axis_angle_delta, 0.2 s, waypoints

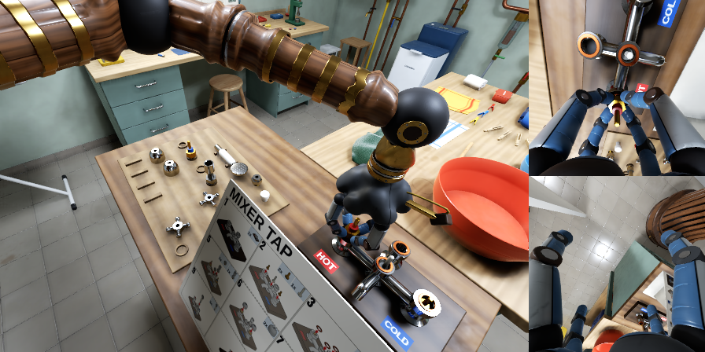R 558 -415 323, 0 0 -100, 0 100 0, 195, tips 0 -110 179, 109 0 179, 0 109 179, -109 0 179. L 756 225 105, 0 0 -100, -34 -94 0, 26, tips 0 23 179, 20 -2 179, -2 -23 179, -22 2 179. Base. Camera 439 43 569, 32 62 -71, 91 -41 4

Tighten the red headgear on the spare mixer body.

right position: 0.0 0.0 0.0; middle: 0.0 0.0 0.0
left position: -0.1 0.1 0.1; rotation: 0.01 0.01 -1.00 15.0; gripper: 1.0; thumb: 0.0 -2.3 -1.4; index: -3.1 0.1 -2.0; middle: 0.1 3.2 -2.0; ring: 3.0 -0.1 -2.0
base: 0.0 0.0 0.0
